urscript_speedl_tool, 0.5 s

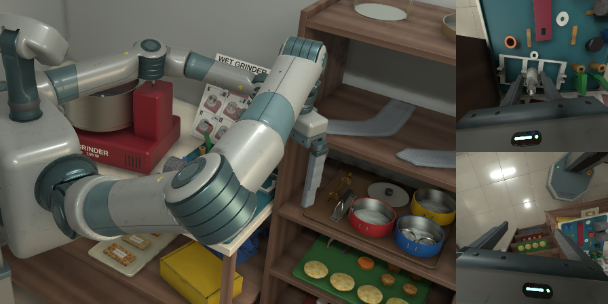R 154 626 898, 0 100 0, -60 0 80, 128. L 148 956 1470, 0 100 0, -89 0 45, 46. Base. Camera 1012, 4 53 85, 100 -7 0

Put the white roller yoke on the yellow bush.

speedl(in_tool([0.000, 0.000, 0.000, 0.00, 0.00, 0.00]), a=5) # right
rq_move(0) # right
speedl(in_tool([-0.001, 0.000, -0.019, 0.00, 0.00, 0.00]), a=5) # left
rq_move(230) # left
set_base([0.000, 0.000, 0.000])
